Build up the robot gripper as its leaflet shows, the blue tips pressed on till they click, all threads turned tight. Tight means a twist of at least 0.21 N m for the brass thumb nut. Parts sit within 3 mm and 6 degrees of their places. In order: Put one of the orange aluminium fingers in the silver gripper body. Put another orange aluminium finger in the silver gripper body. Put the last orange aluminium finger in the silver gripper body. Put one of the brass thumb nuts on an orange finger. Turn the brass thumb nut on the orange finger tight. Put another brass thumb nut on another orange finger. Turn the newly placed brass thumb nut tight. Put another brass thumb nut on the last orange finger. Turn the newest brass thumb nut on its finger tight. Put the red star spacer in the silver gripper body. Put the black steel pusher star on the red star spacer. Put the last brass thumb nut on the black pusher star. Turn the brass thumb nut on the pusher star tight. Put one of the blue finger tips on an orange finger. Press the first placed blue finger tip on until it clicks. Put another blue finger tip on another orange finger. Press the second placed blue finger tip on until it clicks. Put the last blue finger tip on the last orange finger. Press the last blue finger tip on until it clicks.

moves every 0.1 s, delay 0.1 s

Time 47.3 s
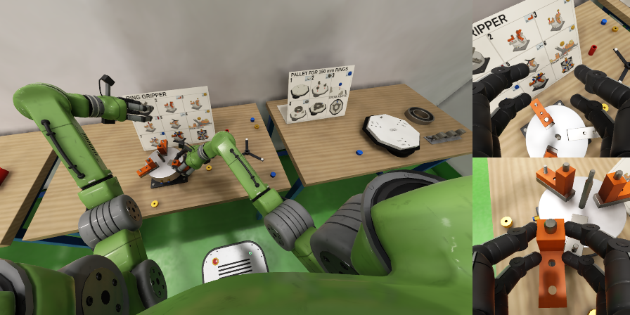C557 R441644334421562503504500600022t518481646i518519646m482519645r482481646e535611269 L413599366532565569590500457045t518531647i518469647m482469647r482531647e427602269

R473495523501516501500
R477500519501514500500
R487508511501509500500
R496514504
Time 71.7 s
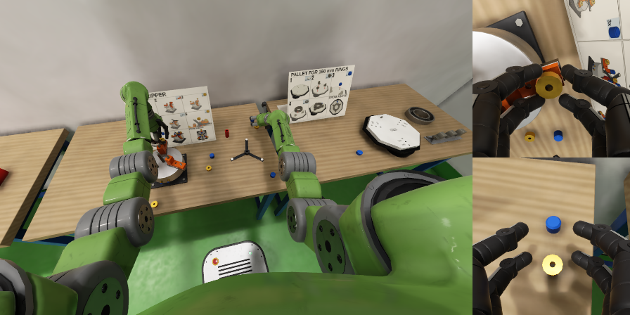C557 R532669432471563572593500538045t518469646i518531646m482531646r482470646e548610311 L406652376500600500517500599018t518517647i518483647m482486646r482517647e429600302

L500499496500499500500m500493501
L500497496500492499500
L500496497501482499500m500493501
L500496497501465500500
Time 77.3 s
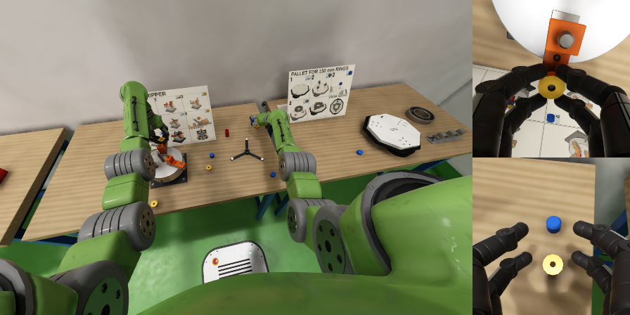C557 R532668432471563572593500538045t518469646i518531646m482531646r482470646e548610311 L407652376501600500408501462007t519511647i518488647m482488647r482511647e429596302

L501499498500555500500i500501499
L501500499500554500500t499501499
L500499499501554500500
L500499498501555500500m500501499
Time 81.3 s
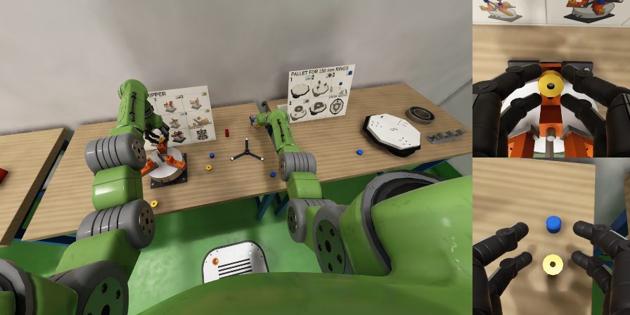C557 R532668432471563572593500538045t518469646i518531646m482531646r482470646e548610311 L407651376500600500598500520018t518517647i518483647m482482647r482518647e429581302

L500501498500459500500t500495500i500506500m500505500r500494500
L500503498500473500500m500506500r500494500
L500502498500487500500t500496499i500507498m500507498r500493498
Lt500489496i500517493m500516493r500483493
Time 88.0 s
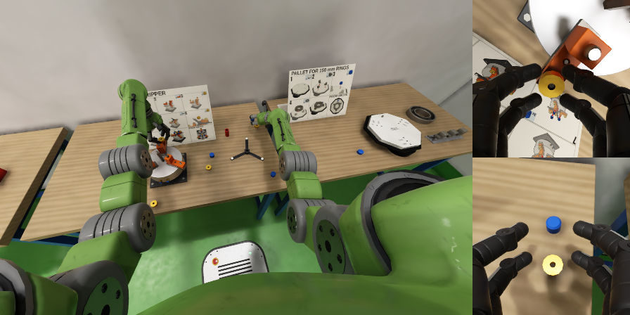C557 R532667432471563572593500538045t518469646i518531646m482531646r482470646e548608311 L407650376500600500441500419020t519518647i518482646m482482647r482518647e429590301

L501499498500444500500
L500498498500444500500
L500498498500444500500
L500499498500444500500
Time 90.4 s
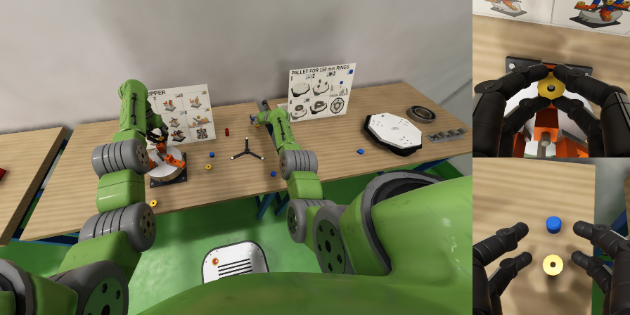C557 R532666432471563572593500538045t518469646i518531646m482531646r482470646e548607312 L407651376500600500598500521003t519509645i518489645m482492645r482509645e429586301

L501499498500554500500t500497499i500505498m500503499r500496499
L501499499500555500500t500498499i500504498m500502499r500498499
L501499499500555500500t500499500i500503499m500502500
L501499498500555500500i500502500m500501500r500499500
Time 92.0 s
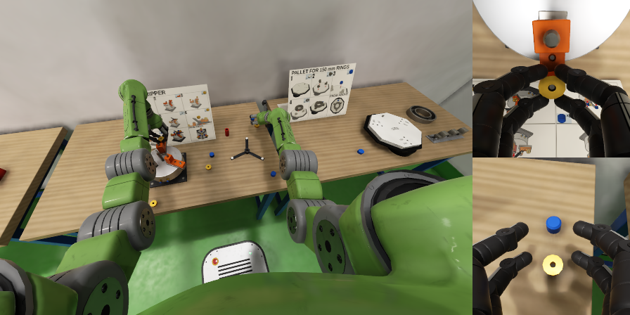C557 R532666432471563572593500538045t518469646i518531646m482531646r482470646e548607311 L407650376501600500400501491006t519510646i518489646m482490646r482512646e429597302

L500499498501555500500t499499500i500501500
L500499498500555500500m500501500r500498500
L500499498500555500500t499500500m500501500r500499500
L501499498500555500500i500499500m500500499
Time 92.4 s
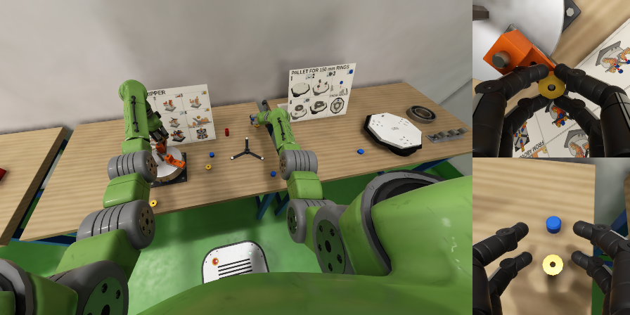C557 R532666432471563572593500538045t518469646i518531646m482531646r482470646e548607312 L407650376500600501419500559004t519510646i518489646m482491646r482511646e429599302

L501499498501555500500m500500499
L501499498501555500500m500499500
L501499498501542500500t500501500r500501500
L501499498501520500500t500503500i500497500m500497501r500503500
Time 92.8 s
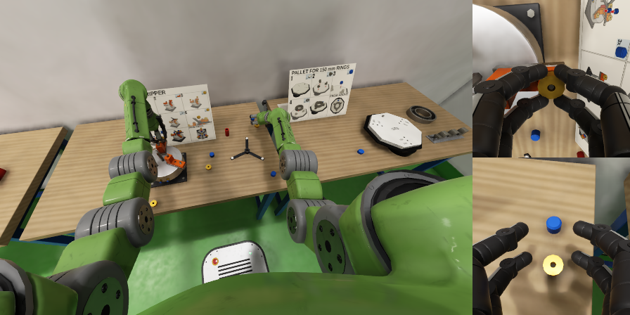C557 R532666432471563572593500538045t518469646i518531646m482531646r482470646e548607311 L407650376500600500488500599006t519510646i518488646m482490646r482511646e429600302

L501499498500506500500t500506500i500495500m500494501r500506500
Lt499506500i500495500m500493501
Lt499505500m500492500
Lt500502500m500492501
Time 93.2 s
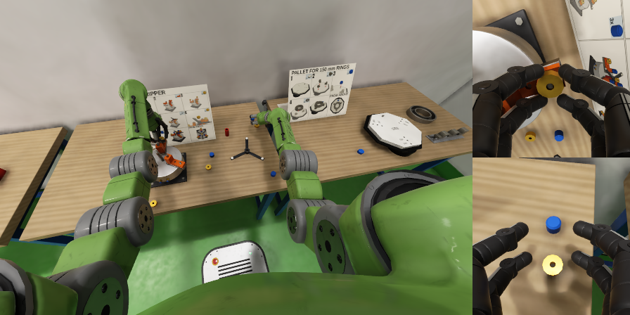C557 R532666432471563572593500538045t518469646i518531646m482531646r482470646e548607311 L407650376500600500517500599015t519515646i518484646m482488646r482515646e429600302

L500498497501495500500m500491501
L500496496501487500500m500490502
L500495496500474500500m500490502r500501500
L500497496499458500500
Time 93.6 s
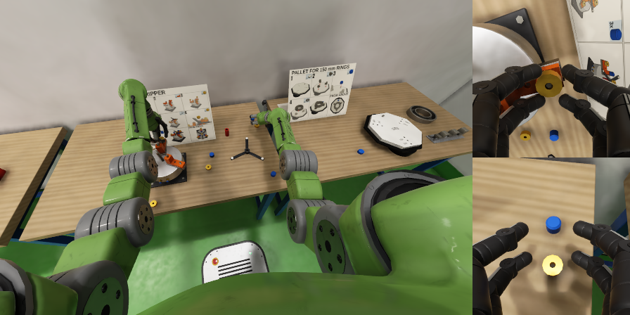C557 R532666432471563572593500538045t518469646i518531646m482531646r482470646e548607311 L407650376501600501509499600019t519518646i518482646m482485645r482517646e429600302

L500499497500447500500m500492502
L500499498500444500500m500497501
L501500498500443500500m500503500
L501500497500443500500m500505499
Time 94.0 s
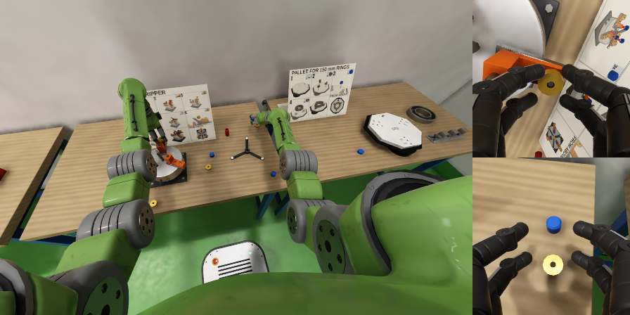C557 R532666432471563572593500538045t518469646i518531646m482531646r482470646e548607311 L407649376500600500442500581015t519518646i518486645m482477647r482518646e429598302

L501500497500444500500i500494502m500505499
L501499497500444500500i500494502
L501499498500444500500i500497501
L500499499500444500500i500501500
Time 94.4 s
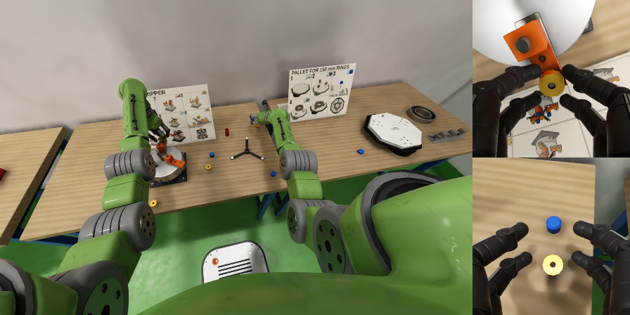C557 R532666432471563572593500538045t518469646i518531646m482531646r482470646e548607311 L407649376500600500401500510020t519518646i518482647m482482647r482518646e429595302

L500499499500444500500
L500498499500444499500
L500499498500444499500
L500499498500445500500
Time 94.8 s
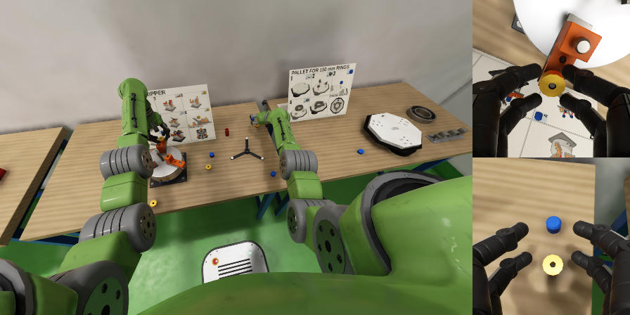C557 R532666432471563572593500538045t518469646i518531646m482531646r482470646e548607311 L407649376500600500426500433019t519518646i518482647m482482647r482518646e429591301

L500499498500444500500
L500498498500444500500
L500499498500444500500
L500499498500444500500
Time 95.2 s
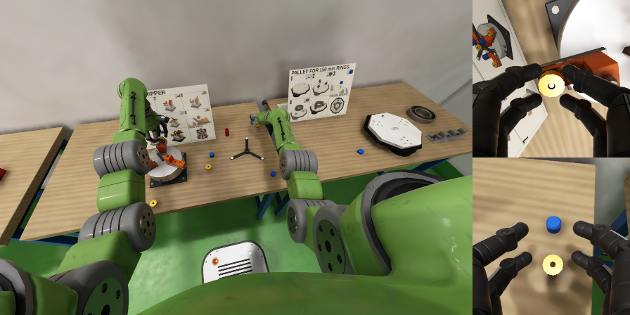C557 R532666432471563572593500538045t518469646i518531646m482531646r482470646e548607312 L407649376500600500500500400019t519518646i518482647m482482647r482518646e429586302

L501499498500444500500
L501500497500444500500r500502501
L501500497500444500500
L501500497500445500500r500505502
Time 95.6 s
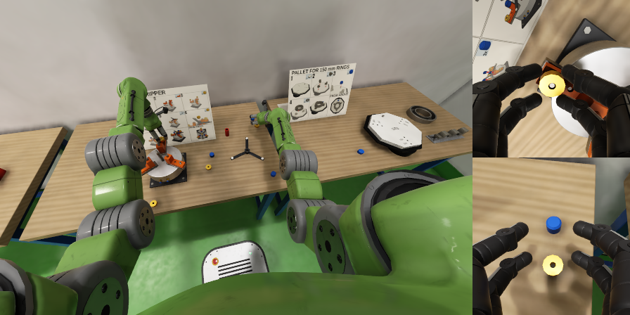C557 R532666432471563572593500538045t518469646i518531646m482531646r482470646e548607311 L407649376500600500574500433019t519518646i518482647m482482647r482514645e429580301

L501499497500445500500r500505501
L500499498501444500500r500502500
L500500498500444500500r500499500
L500499498500444500500r500499500
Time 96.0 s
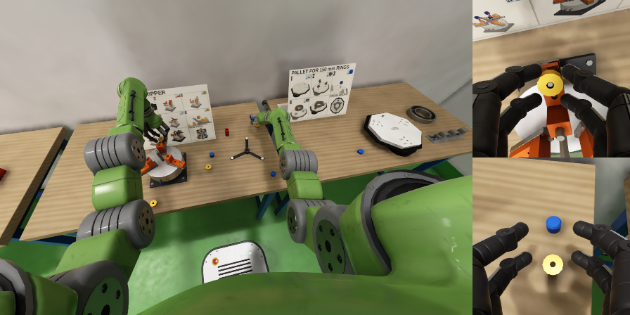C557 R532666432471563572593500538045t518469646i518531646m482531646r482470646e548607312 L407649376500600500600500499019t519518646i518482647m482482647r482519647e429580301

L500499499500452500500t500496500i500506500m500505500r500495500
L501503498500466500500r500494500
L500503498500481500500t500496500m500505500
L500502497500493500500t500497499i500505498m500505498r500495498
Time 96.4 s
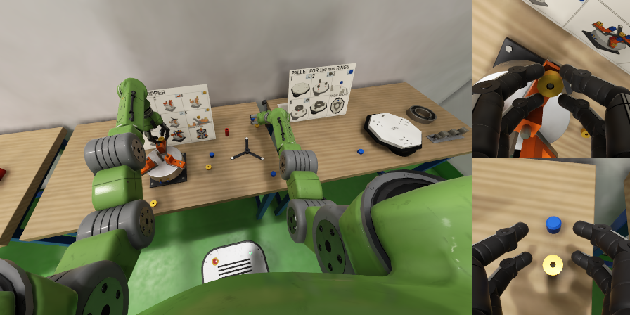C557 R532666432471563572593500538045t518469646i518531646m482531646r482470646e548607311 L407650376500600500571500571012t519515646i518486647m482485647r482515647e429581302

Lt500491496i500515493m500514494r500486493
L501499498t500485493i500523488m500522489r500478489
Lt500490496i500517492m500514494r500485493
Lt499491496i500517492m500513494r500485493
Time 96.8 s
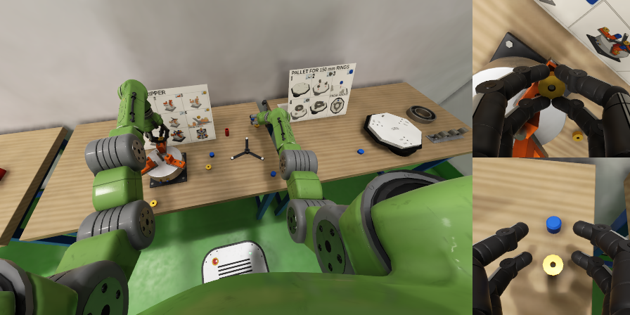C557 R532666432471563572593500538045t518469646i518531646m482531646r482470646e548607312 L407651376500600500566500575004t519510645i518490645m482492644r482508644e429581301

L501498499501504500500e500504502
L501498499501523500500t499493497i500515493m500510495r500488495
L501498499500544500500t499495498i500513494m500509496r500490496
L501498499500554500500t499496499i500511496m500507498r500492497
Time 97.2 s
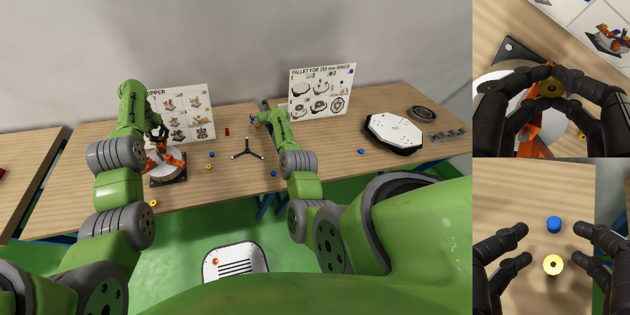C557 R532665432471563572593500538045t518469646i518531646m482531646r482470646e548607311 L407650376500600501576499565000t519507644i518492645m482495643r482506644e429582301

L501498499500556500500t499497499i500510496m500505498r500493497
L501498499501557500500t499498500i500508497m500504499r500495498
L502498499501557500500t499499500i500505498m500502499r500497499
L502498498501556500500t499500500i500504499m500500501r500499500
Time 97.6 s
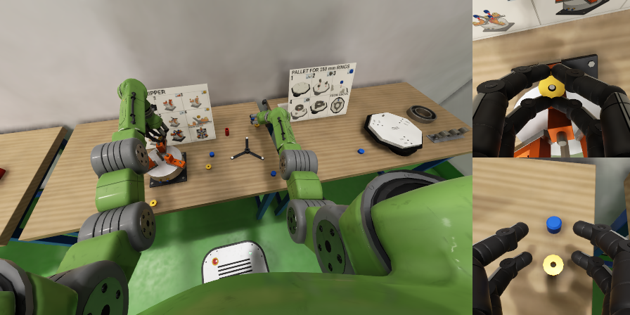C557 R532665432471563572593500538045t518469646i518531646m482531646r482470646e549607311 L407650376500600500599500489001t519508645i518491646m482494644r482507644e429586301

L502499498500556500500t499500500r500499500
L502499498500556500500t499501500i500504499m500499500r500500501
L502499498500556500500i500504499m500499500
L502499498500556500500i500503499m500498500r500501500
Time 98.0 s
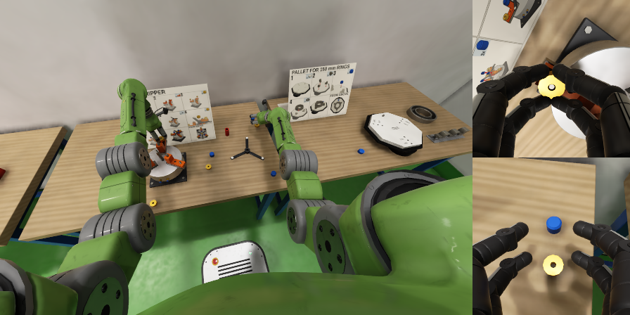C557 R532665432471563572593500538045t518469646i518531646m482531646r482470646e549607311 L407650376500600500559500419003t519508645i518490647m482493645r482508645e429589301

L502499498500556500500t499501501r500501500
L502499498500556500500m500498501
L502499497500556500500t499501501
L501499497500556500500i500502499
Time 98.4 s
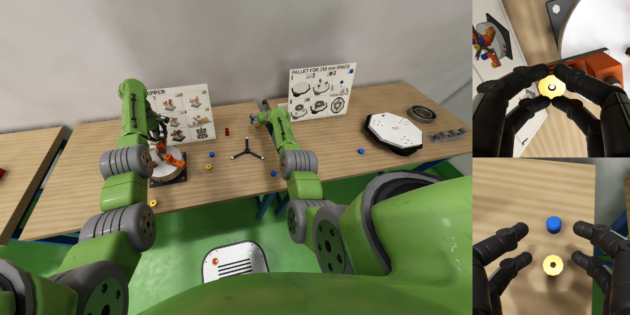C557 R532665432471563572593500538045t518469646i518531646m482531646r482470646e549607311 L407650376500600500490500401003t519509646i518490647m482492645r482508646e429592301

L501499497500556500500r500501500
L501499497500556500500t499501500
L501499497500553500500
L500499497500533500500t499503500i500500499m500497500r500502500
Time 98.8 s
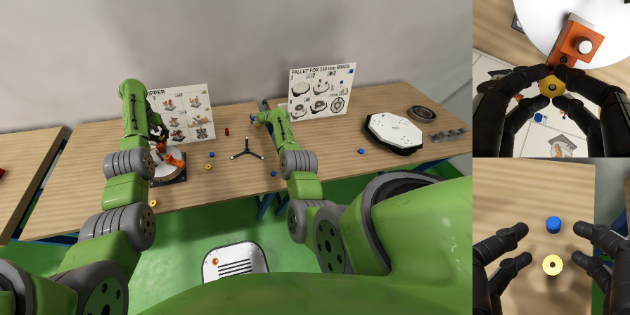C557 R532665432471563572593500538045t518469646i518531646m482531646r482470646e548607311 L407650376500600500414500450003t519509646i518490647m482491646r482509646e429595302

Lt499506501i500496500m500495501r500505501
L499499498500502500500t499508501i500493501m500493501r500507501
Li500493500m500494500e499511502
Lt500503500r500505500e500511502
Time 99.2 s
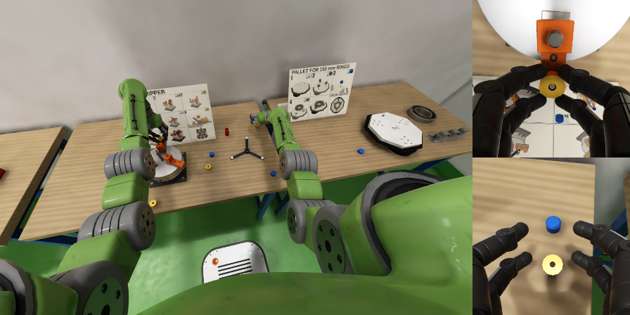C557 R532665432471563572593500538045t518469646i518531646m482531646r482470646e548607311 L407650376500600500403500477012t518515647i518487647m482486647r482514647e429596302

Li500498500r500502500e501509502
L501499498
hold
hold
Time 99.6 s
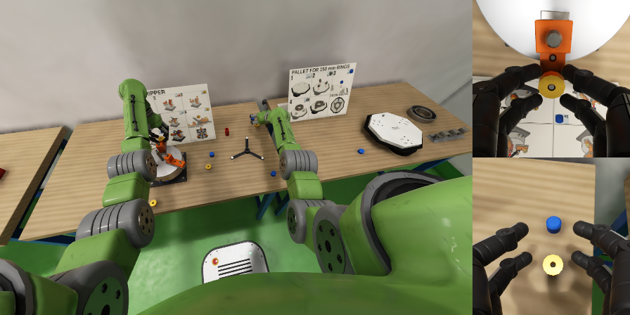C557 R532665432471563572593500538045t518469646i518531646m482531646r482470646e548607311 L407650376501600500403501477019t518518647i518482647m482483646r482518647e429598302

L500497498500491500500r500499500
L500495498500482500500
L500495498500472500500
L501498498500464500500
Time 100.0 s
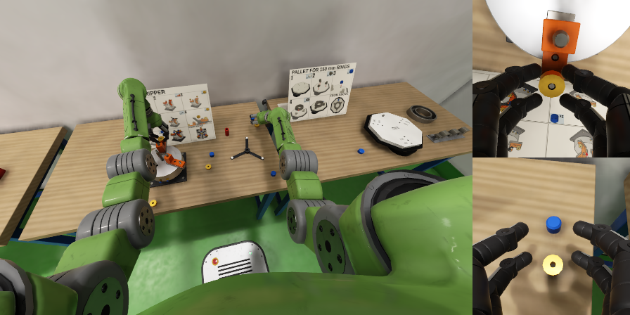C557 R532665432471563572593500538045t518469646i518531646m482531646r482470646e548607311 L407649376500600500406500465019t518518647i518482647m482483646r482518647e429597302

L501499498500461500500
L500499498500462500500t500497500i500503500m500502500r500497500
L500502498500469500500t500495500i500505500m500504500r500495500
L500506498500477500500t500495500i500505500m500504500r500494500
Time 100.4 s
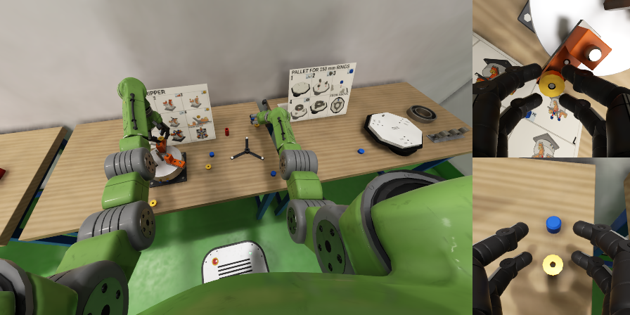C557 R532665432471563572593500538045t518469646i518531646m482531646r482470646e548607311 L407648376500600500439500421018t518517647i518483647m482483646r482517647e429595302

L500505498500488500500t500495500i500505500m500504500r500495500
Li500504500m500504500r500496500
Lt500496499i500506498m500505499r500494498
Lt500491495i500514493m500513494r500485493
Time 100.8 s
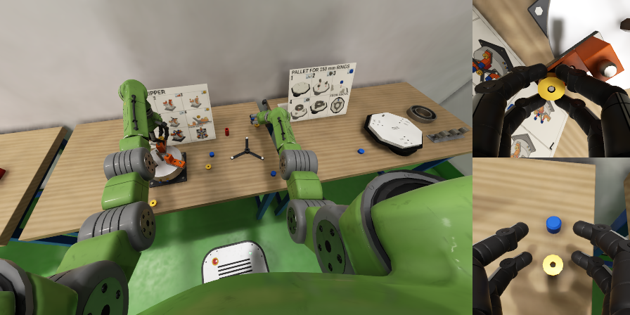C557 R532665432471563572593500538045t518469646i518531646m482531646r482470646e548607311 L407650376500600500457500410007t518511647i518488647m482488646r482511647e429595302

Lt500488494i500518491m500517492r500481490e500506501
Lt500491496i500513494m500513494r500485493
hold
L501497498501503500500
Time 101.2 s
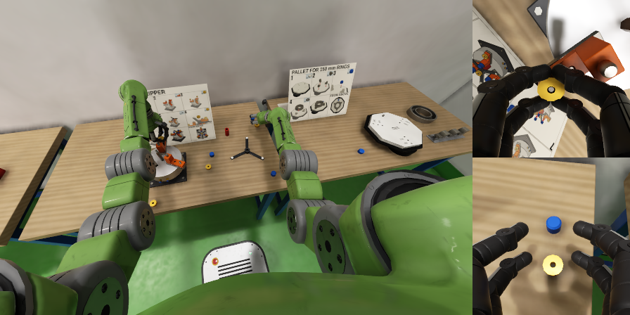C557 R532665432471563572593500538045t518469646i518531646m482531646r482470646e548607311 L407651376500600500457500410000t519507645i518492645m482492645r482508645e429596302

L501498498501522500500t499493497i500511495m500510495r500487494
L501498498500542500500t499494498i500510496m500509496r500488495
L501498498500551501500t499493497i500511495m500510495r500487494
L501498498500554501500i500513495m500511496r500486494
